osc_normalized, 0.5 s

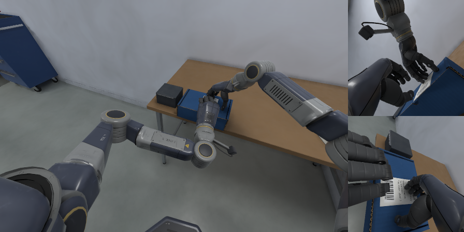R 640 -62 891, 0 -1 -100, 66 75 0, 65, tips 15 7 124, 22 90 125, 4 85 125, -13 87 122, -27 89 109. L 566 -20 915, 84 17 -51, -54 20 -82, 23, tips 15 -28 124, 21 -65 125, 4 -66 125, -13 -66 121, -28 -68 109. Base. Head 13 45. Camera 111 18 1310, 68 16 -71, 23 -97 0

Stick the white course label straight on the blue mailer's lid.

[-0.155, 0.023, 0.113, 0.000, 0.000, 0.000, -0.36, 0.000, 0.000, 0.000, -0.001, -0.020, 0.001, 0.000, -0.006, -0.008, 0.000, 0.000, 0.000, 0.000, 0.000, 0.000, -0.238, 0.119, -0.262, -0.247, 0.108, -0.206, 0.51, 0.000, 0.000, 0.000, 0.000, 0.000, 0.000, 0.000, 0.000, 0.000, 0.000, 0.000, 0.000, 0.000, 0.000, 0.000, 0.000, 0.000, 0.000, 0.000, 0.000]
